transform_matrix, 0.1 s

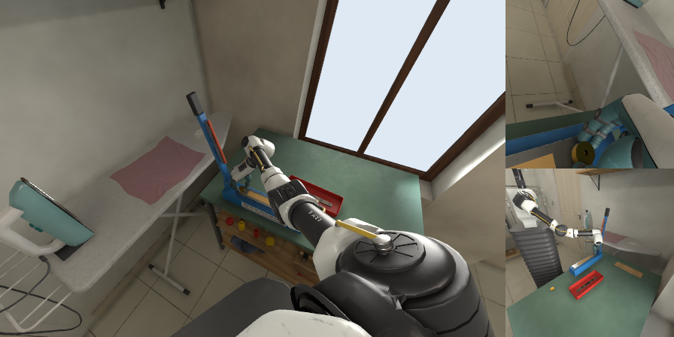R 543 -294 97, 0 0 -100, 27 96 0, 22, tips 15 28 125, 24 64 126, 7 65 126, -10 41 66, -21 39 59. Base. Head -33 46. Camera 60 -47 793, 58 -37 -72, -54 -84 0
matrix: -0.964 0.265 -0.002 0.543 0.265 0.964 0.002 -0.294 0.003 0.001 -1.000 0.097; gripper: 0.022; thumb: 0.015 0.028 0.125; index: 0.024 0.064 0.126; middle: 0.007 0.065 0.126; ring: -0.010 0.041 0.066; little: -0.021 0.039 0.059
base: 0.000 0.000 0.000
head: -0.569 0.808

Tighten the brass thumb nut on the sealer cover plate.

matrix: -0.964 0.266 -0.003 0.543 0.266 0.964 0.001 -0.295 0.003 0.000 -1.000 0.097; gripper: 0.005; thumb: 0.016 0.044 0.120; index: 0.023 0.057 0.123; middle: 0.006 0.059 0.123; ring: -0.010 0.041 0.063; little: -0.021 0.039 0.056
